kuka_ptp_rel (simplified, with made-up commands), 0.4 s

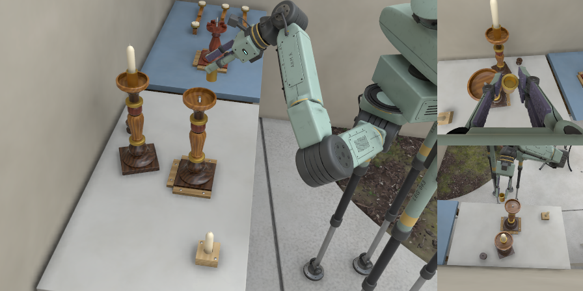R joints -42 104 48 123 96 91 -61, 660 -197 392, 65 -35 -67, -43 -90 5, 31. Torso joints 603. Camera 893 771 978, -20 -72 -66, -98 21 7

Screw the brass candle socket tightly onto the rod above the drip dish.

PTP_REL {A1 -3.23, A2 -0.13, A3 2.14, A4 -1.77, A5 3.39, A6 1.63, A7 -2.14}
GRIP(21.2)
